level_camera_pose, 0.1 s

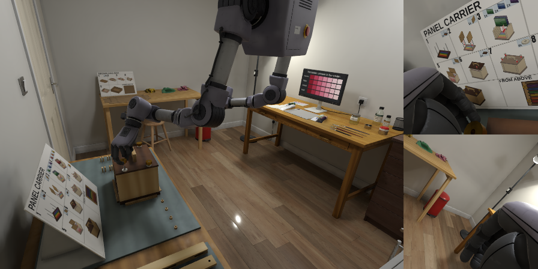R 156 438 1479, 5 95 32, 7 -32 94, 12, tips 15 34 124, 22 60 125, 5 61 126, -11 40 66, -27 38 60. L -306 450 782, 1 100 0, 43 0 90, 18, tips 15 -30 124, 22 -65 126, 5 -63 125, -12 -42 56, -28 -40 51. Base. Camera 669, 1 39 92, 100 -2 0
R539609620505595532507468594012t500500500i500500500m500500500r500500500l500500500 L423612445501600500543500590018t500500500i500500500m500500500r500500500l500500500 B500500500

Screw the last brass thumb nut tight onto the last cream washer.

Rm500499500r500500499 L423614446500600500544500590004t502487496i499508498m500505498l500501500
